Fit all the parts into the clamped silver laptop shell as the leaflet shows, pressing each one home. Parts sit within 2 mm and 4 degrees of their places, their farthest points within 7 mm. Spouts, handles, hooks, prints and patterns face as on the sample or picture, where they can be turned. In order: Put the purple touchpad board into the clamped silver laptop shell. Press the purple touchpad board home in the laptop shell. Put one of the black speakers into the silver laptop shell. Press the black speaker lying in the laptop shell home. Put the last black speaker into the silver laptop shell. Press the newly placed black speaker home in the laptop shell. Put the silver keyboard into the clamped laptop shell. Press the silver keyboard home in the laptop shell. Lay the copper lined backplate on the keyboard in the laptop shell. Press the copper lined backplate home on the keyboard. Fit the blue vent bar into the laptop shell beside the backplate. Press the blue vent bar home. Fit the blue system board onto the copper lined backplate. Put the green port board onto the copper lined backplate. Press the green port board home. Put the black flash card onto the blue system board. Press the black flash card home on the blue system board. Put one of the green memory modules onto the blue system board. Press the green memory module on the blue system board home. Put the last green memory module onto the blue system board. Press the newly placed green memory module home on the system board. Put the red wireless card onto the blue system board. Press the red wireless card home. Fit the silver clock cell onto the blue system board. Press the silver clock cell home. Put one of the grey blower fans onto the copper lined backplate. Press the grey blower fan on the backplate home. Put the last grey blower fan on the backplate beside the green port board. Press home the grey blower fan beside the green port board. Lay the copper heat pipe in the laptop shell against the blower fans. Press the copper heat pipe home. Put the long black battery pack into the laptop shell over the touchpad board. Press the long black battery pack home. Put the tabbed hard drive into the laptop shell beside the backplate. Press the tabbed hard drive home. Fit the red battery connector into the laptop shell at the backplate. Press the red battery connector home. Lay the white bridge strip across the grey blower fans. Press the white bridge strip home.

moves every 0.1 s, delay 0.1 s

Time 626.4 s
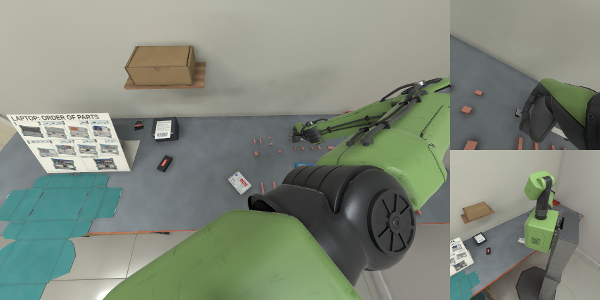C559 R587665367501600503521497598000t517539606i519552608m507545563r490542556e601554309

hold
hold
hold
hold
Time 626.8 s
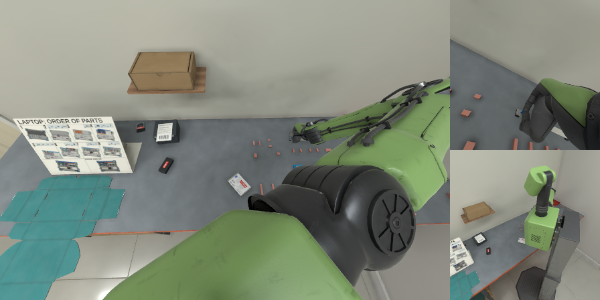C559 R587666367501600503521497598000t517539606i519552608m507545563r490542556e602556308

hold
B497500497
B486500486
B470501469
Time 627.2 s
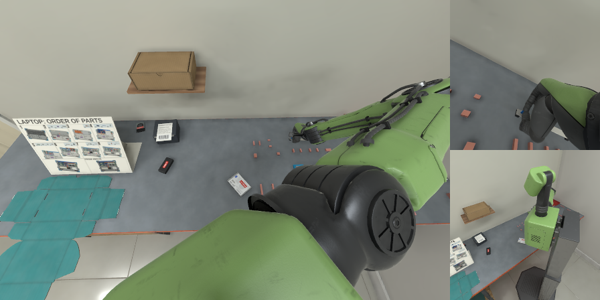C559 R587666367501600502521498598000t517539606i519552608m507545563r490542556e603555306

R503499496 B455502455
R505498494 B446502447
B443502445
B446502447
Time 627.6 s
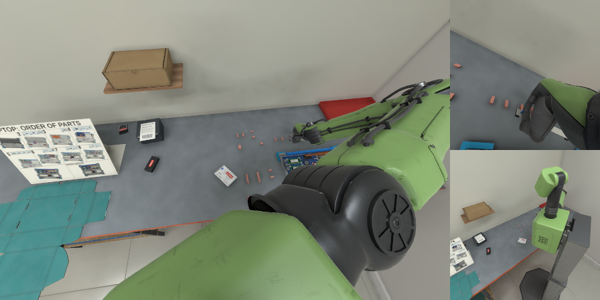C559 R587666367500600503521497598000t517539606i519552608m507545563r490542556e604556304

B456502455
B472501471
R498500502 B488500488
R496500504
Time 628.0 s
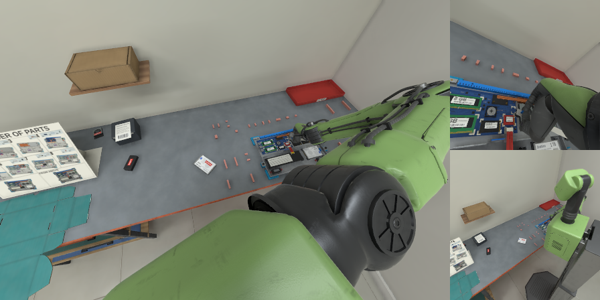C559 R587666368500600503521497598000t517539606i519552608m507545563r490542556e601556309

hold
hold
hold
hold
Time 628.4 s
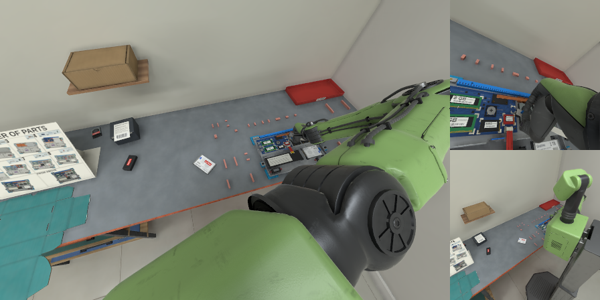C559 R588666367501600503521497598000t517539606i519552608m507545563r490542556e602556307

hold
hold
hold
hold
